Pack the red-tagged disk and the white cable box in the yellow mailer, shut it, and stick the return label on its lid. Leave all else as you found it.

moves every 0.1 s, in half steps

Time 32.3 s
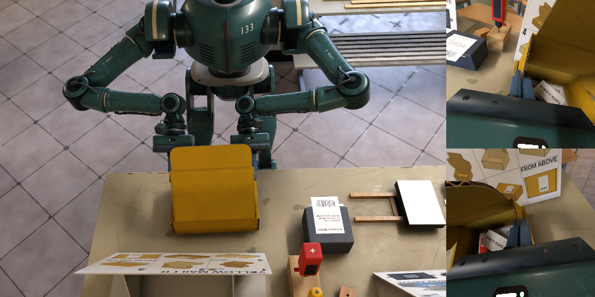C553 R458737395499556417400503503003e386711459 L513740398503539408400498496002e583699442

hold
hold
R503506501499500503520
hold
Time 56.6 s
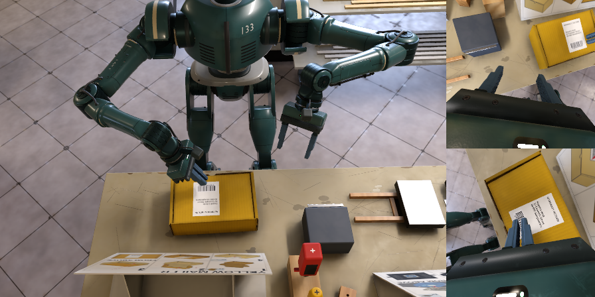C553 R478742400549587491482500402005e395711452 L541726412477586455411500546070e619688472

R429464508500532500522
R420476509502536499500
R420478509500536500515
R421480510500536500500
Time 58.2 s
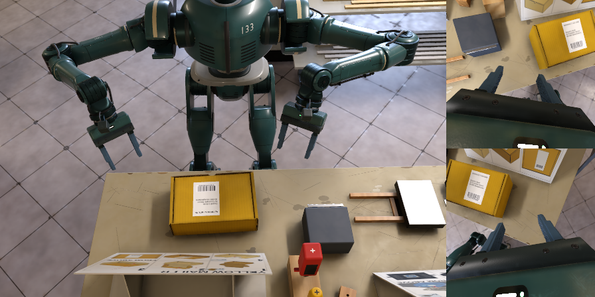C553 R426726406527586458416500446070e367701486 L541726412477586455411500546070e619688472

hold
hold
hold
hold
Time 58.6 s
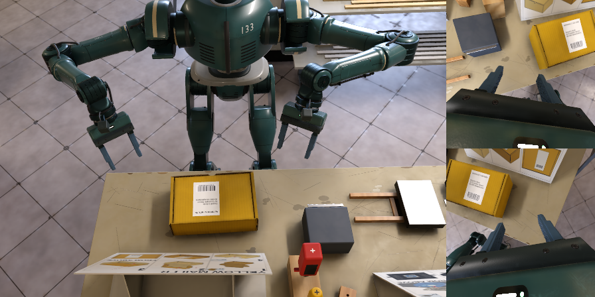C553 R426726406527587458416500446070e367701486 L541726412477586455411500546070e619688472

hold
hold
hold
hold
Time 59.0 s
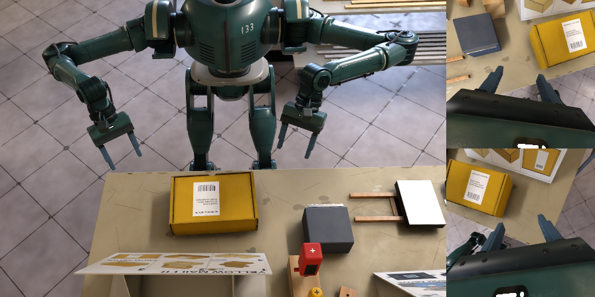C553 R426726406527587458416500446070e367701486 L541726412477586455411500546070e619688472

done
